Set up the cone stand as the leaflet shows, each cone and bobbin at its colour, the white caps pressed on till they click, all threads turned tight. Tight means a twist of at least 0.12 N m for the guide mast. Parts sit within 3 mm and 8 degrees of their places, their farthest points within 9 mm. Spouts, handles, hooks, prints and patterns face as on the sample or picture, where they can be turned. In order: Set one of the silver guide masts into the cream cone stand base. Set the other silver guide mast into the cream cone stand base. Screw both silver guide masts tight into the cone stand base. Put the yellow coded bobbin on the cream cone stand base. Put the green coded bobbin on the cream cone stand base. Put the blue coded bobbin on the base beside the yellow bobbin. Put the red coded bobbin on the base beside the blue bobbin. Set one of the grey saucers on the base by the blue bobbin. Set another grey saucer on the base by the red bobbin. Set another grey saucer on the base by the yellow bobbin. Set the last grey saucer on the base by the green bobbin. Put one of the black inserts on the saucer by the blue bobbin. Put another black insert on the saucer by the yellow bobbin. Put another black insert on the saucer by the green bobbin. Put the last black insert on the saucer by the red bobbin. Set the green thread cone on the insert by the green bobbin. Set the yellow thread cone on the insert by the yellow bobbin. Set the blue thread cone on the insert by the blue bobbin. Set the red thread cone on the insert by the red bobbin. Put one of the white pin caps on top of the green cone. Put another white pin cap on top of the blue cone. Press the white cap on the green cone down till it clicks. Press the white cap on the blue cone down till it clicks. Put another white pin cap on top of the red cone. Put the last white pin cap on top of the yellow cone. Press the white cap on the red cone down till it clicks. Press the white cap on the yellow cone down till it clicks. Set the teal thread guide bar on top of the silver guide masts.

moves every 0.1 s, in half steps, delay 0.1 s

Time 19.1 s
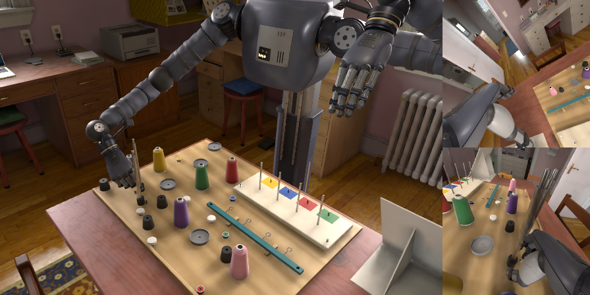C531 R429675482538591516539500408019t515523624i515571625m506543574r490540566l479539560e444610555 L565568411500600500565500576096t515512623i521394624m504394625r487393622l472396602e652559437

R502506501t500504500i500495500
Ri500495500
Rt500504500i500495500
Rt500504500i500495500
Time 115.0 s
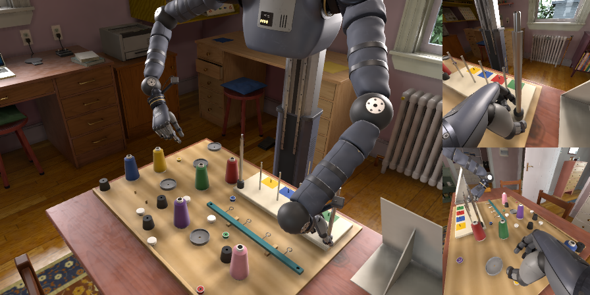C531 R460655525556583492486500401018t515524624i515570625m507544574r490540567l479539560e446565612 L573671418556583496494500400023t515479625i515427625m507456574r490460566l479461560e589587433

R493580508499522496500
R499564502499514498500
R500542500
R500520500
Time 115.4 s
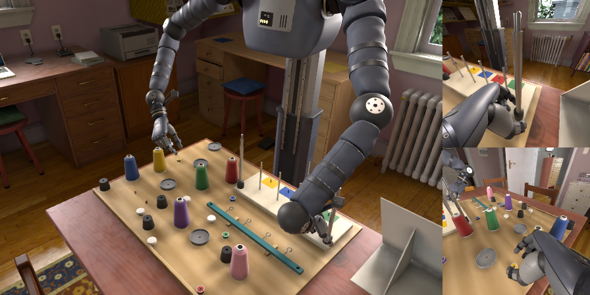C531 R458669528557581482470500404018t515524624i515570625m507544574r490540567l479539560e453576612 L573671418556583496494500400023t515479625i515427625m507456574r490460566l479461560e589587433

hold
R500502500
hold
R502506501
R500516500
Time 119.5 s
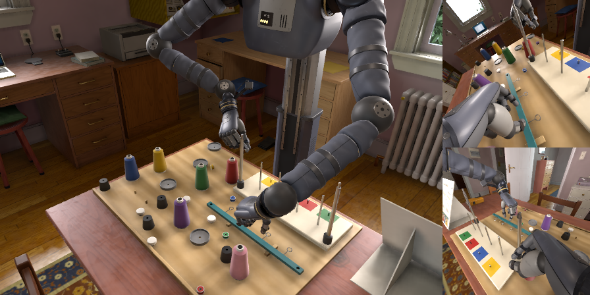C531 R524649495553581475458500409000t515538625i516553626m507543574r490540566l479539559e444585569 L523668424512599512570500428018t515476624i515430625m506457574r490460566l479461560e592590436

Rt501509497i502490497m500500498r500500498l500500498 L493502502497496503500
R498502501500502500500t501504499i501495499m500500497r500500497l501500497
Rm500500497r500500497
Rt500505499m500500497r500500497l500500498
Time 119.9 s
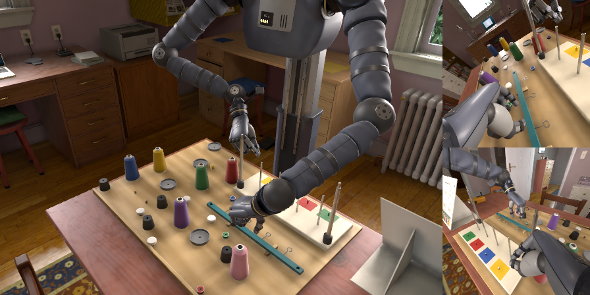C531 R530651493553581475457501410000t515540624i518551626m507543572r490540564l479539558e448589565 L520668425508599509575500434018t515476624i515430625m506456574r490460566l479461560e594592437

Ri500495498r500501498l500501498
R496504507t500503498i500498499
R488508519500496500500t500495500i499507501m500500502r500500502l500500501 L500502500
R480514534500488500500t500485500i498517501m500500504r500499503l500499504
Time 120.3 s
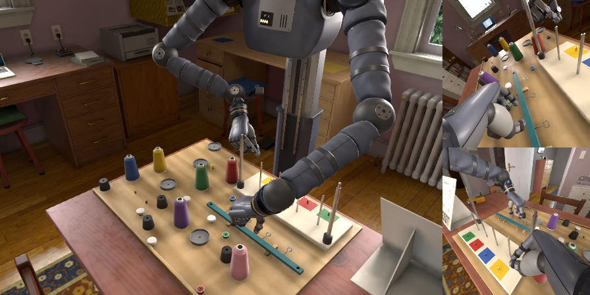C531 R530651493553581475456501410000t515540625i517551625m507543569r490541561l479540555e448589565 L520669425508599509575500434018t515476624i515430625m506456574r490460566l479461560e594592437

R469520547499478502500t500483500i498519500m500500505r500499503
R462524556501470502500t500488500i499513499m500500502r500500502
R458524558501464502500m499500501r500500502
R451524552499462502500
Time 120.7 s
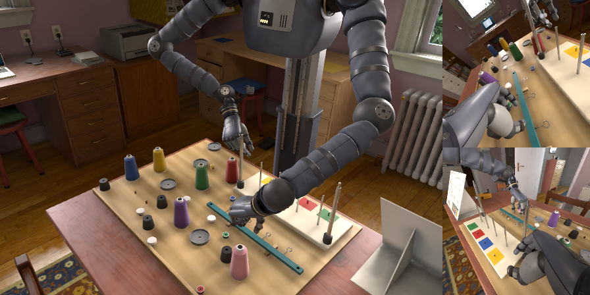C531 R524655503555582483470500405017t515524624i515569626m507543574r490540565l478539559e442582572 L520668425508599509575500433018t515476624i515430625m506456574r490460566l479461560e594592437

R444526542499460502500
R437526529501460502500
R432526517501462502500
R429526506500462500500
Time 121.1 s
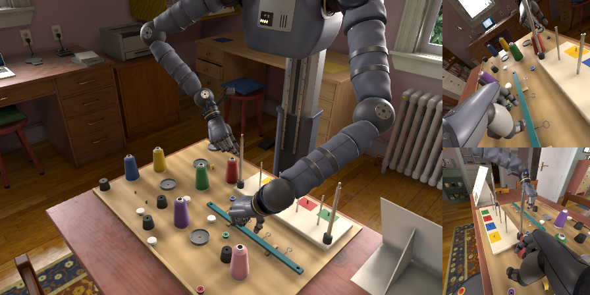C531 R512660512556583499499500400019t515523625i515571625m506543574r490540566l478539559e436572577 L520668425508599509575500433018t515476624i515430625m506456574r490460566l479461560e594592437

R426526497500462500500
R431528494499464502500
R440530492499468502500
R459534496499476502500
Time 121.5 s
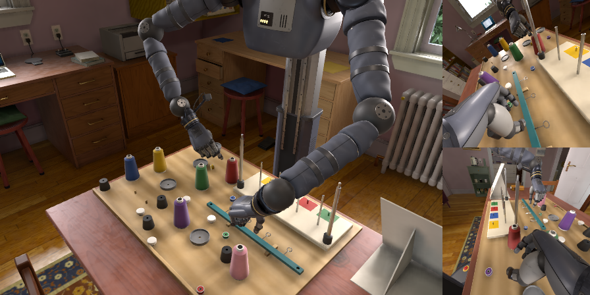C531 R496665513553584514526500403019t515523625i515571625m506543574r490540566l478539559e435571577 L520668425508599509575500433018t515476624i515430625m506456574r490460566l479461560e594592437

R480534498500486500500
R496528499
R500514500
hold
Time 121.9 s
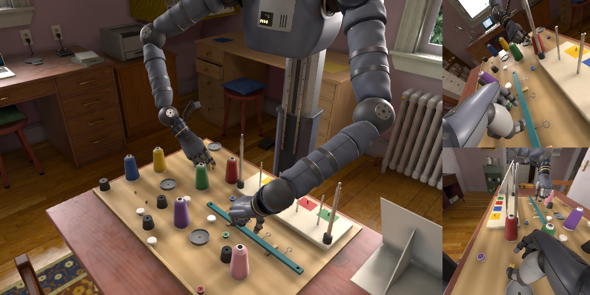C531 R490671512551584520537500407019t515523625i515571625m506543574r490540566l478539559e437575574 L520668425508599509575500433018t515476624i515430625m506456574r490460566l479461560e594592437

hold
R499514502t501503500i500498500
R501526504t501508499i501494499m500500499r500500499l501500499
R501530504t500503500i500499500m500501500r500501500l501500500
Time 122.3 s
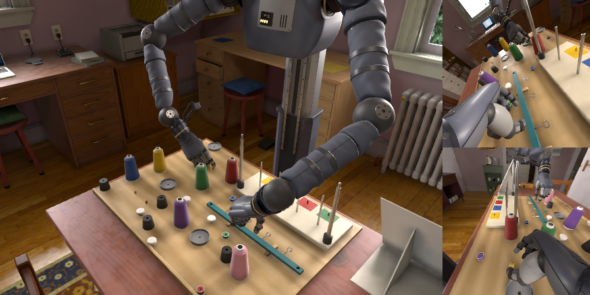C531 R490672512551584520537500407018t515523625i515570625m506543574r490540566l478539559e438576574 L520668425508599509575500433018t515476624i515430625m506456574r490460566l479461560e594592437

R501528502t500506499i500495499m500501499r500500499l500500499
R500522500499500502500t499503500i499498500m500500501r500500501l500500501
R500514500t500503500i499497500
Rt500502501i500498501
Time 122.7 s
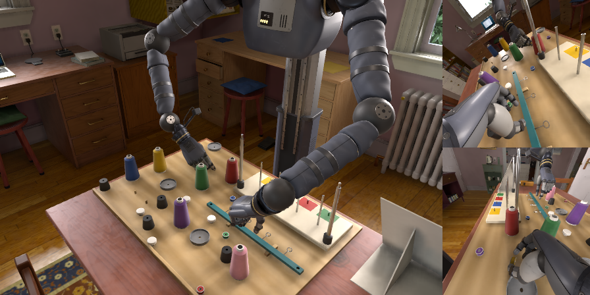C531 R491678513551584520537500407010t515530624i516566625m506544573r490540565l479539559e441580574 L520668425508599509575500433018t515476624i515430625m506456574r490460566l479461560e594592437

Rt500503500i500497500
Rt500504500i500496500
Rt500505500i500495500
R500504500t500501500i500499500
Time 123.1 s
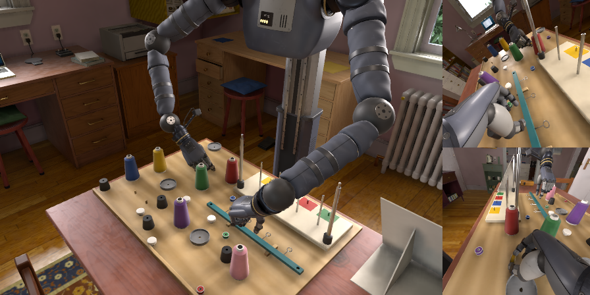C531 R490678513550584520537500407006t515533624i515564625m506543574r490540566l479539560e441580574 L520668425508599509575500433018t515476624i515430625m506456574r490460566l479461560e594592437

Rt501505498i501495498m500501499r500500499l500500499
Rt501510497i502491497m500500497r500500497l500500497
Rt501513496i502488496l501500497
R500500500t501512496m500500497r500500497
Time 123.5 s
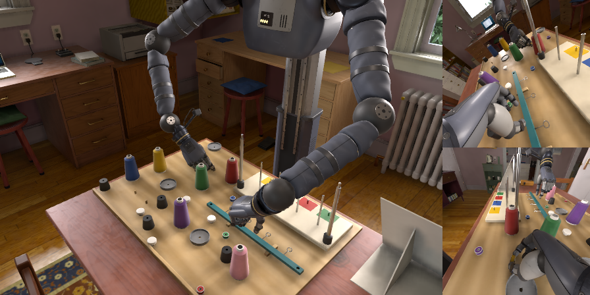C531 R490678513550584520537500407004t515534624i516562625m506544573r490540565l479539559e441580574 L520668425508599509575500433018t515476624i515430625m506456574r490460566l479461560e594592437

R500490500t501512496i501488496m500500497r500500497l501501497
R499482502499500502500m500500497r500500497
R496484499498500508500m500500497r500500497l500500498
R494490498495500515500m500500497r500500497l500500498
